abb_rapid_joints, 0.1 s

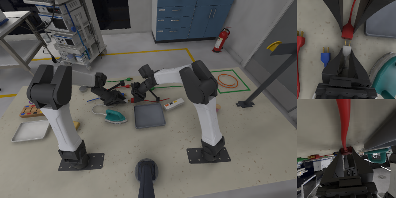R joints 36 34 94 20 50 -45, 406 55 13, -5 76 -65, -100 -6 1, 30. L joints 8 22 116 34 57 99, 400 122 18, 4 -56 -83, -100 1 -6, 23. Camera -85 -4 639, 62 -3 -78, -5 -100 0
T_ROB_R: MoveAbsJ [35.8,33.8,94.3,20.4,50.0,-45.4], vmax, fine, tool0;
T_ROB_R: g_MoveTo 29.7;
T_ROB_L: MoveAbsJ [7.9,22.1,116.1,33.6,56.5,98.7], vmax, fine, tool0;
T_ROB_L: g_MoveTo 23.1;

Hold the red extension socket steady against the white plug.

T_ROB_R: MoveAbsJ [36.0,33.8,94.3,20.4,50.0,-46.4], vmax, fine, tool0;
T_ROB_R: g_MoveTo 19.7;
T_ROB_L: g_MoveTo 13.1;
